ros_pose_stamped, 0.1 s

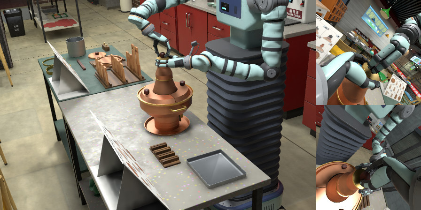R 432 2 1126, 0 1 -100, -77 64 0, 22, tips 13 23 104, 18 58 105, 3 57 105. L 430 2 1103, 25 -97 -4, -96 -26 9, 52, tips 12 -7 105, 19 -71 105, 4 -71 106. Base. Camera 1072 1562 1687, -32 -84 -44, -92 39 -7
right_pose: {position: {x: 0.4315, y: 0.0017, z: 1.1260}, orientation: {x: -0.425, y: 0.905, z: 0.003, w: 0.003}}
right_gripper: {position: 0.0217}
right_thumb: {thumb_x: 0.0130, thumb_y: 0.0232, thumb_z: 0.1041}
right_index: {index_x: 0.0176, index_y: 0.0577, index_z: 0.1052}
right_middle: {middle_x: 0.0033, middle_y: 0.0573, middle_z: 0.1049}
left_pose: {position: {x: 0.4302, y: 0.0015, z: 1.1034}, orientation: {x: 0.589, y: -0.414, z: 0.530, w: 0.449}}
left_gripper: {position: 0.0517}
left_thumb: {thumb_x: 0.0125, thumb_y: -0.0068, thumb_z: 0.1047}
left_index: {index_x: 0.0186, index_y: -0.0707, index_z: 0.1052}
left_middle: {middle_x: 0.0038, middle_y: -0.0714, middle_z: 0.1057}
base: {forward: 0.0000, left: 0.0000, turn_left: 0.000}

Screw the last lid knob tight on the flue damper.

right_pose: {position: {x: 0.4309, y: 0.0013, z: 1.1264}, orientation: {x: -0.423, y: 0.906, z: 0.001, w: 0.003}}
right_gripper: {position: 0.0032}
right_thumb: {thumb_x: 0.0140, thumb_y: 0.0410, thumb_z: 0.0987}
right_index: {index_x: 0.0175, index_y: 0.0450, index_z: 0.1013}
right_middle: {middle_x: 0.0033, middle_y: 0.0518, middle_z: 0.1033}
left_pose: {position: {x: 0.4296, y: 0.0009, z: 1.1036}, orientation: {x: 0.589, y: -0.414, z: 0.530, w: 0.448}}
left_gripper: {position: 0.0369}
left_thumb: {thumb_x: 0.0142, thumb_y: -0.0265, thumb_z: 0.1027}
left_index: {index_x: 0.0179, index_y: -0.0563, index_z: 0.1034}
left_middle: {middle_x: 0.0043, middle_y: -0.0648, middle_z: 0.1050}
